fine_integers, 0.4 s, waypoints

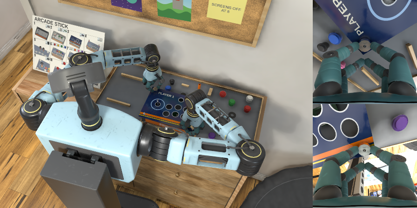R 315 -303 88, 0 1 -100, -36 -93 -1, 18, tips 18 -18 131, 19 17 131, -19 6 127, -19 -6 127. L 514 -71 88, 0 0 -100, -75 66 -1, 19, tips 19 17 131, 19 -18 131, -19 -7 127, -19 6 127. Base. Camera -392 -354 1227, 57 17 -81, 26 -96 -1
31481,-30329,8773,-30823,5711,-13,1844,1839,-1800,13115,1857,1664,13120,-1857,604,12707,-1857,-650,12685,51426,-7134,8832,-12911,28611,-82,1856,1908,1701,13070,1857,-1774,13112,-1857,-661,12720,-1857,574,12734,0,0,0

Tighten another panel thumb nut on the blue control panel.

31513,-31862,8823,-30518,-7528,-106,2887,1841,-2359,13120,1857,2158,13131,-1857,1161,12720,-1857,-1205,12698,49853,-6601,8936,-23611,20768,-18,2817,1905,2167,13076,1857,-2278,13122,-1857,-1119,12735,-1857,1032,12750,12,45,6
